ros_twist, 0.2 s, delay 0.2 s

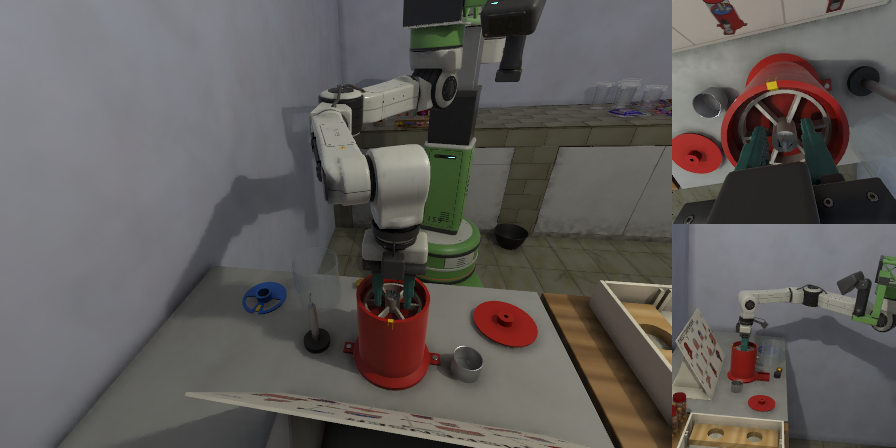R 933 102 157, 0 -1 -100, 29 -96 0, 38. Base. Camera 1300 225 536, -73 -45 -51, -48 87 -7

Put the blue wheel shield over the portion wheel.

twist: {linear: {x: -0.001, y: -0.076, z: 0.146}, angular: {x: 0.00, y: 0.00, z: -0.38}}
gripper: {position: 0.064}
cmd_vel: {linear: {x: 0.000, y: 0.000}, angular: {z: 0.00}}
